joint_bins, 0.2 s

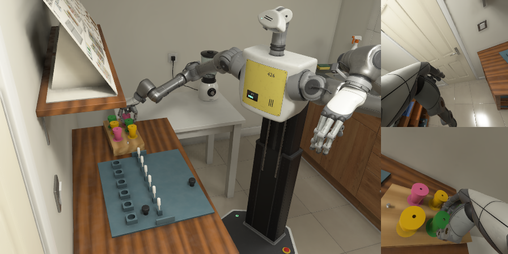R joints -23 62 6 110 27 -62 64, 416 -671 974, 1 1 -100, 70 -71 0, 41, tips 14 21 134, 26 78 135, 7 78 135, -11 47 60. L joints 30 93 12 117 91 -93 36, 508 485 1426, 0 0 -100, -100 0 0, 104, tips 9 10 133, 25 -112 135, 7 -113 135, -11 -113 131. Torso joints 880. Base. Camera 1327 794 1901, -60 -63 -49, -73 68 2

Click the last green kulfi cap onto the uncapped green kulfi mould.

130 126 126 125 126 129 128 65 128 129 127 128 128 128 128 127 128 128 128 128 130 128 125 128 128 129 128 255 128 128 128 128 128 128 128 128 128 128 128 128 128 128 128 128
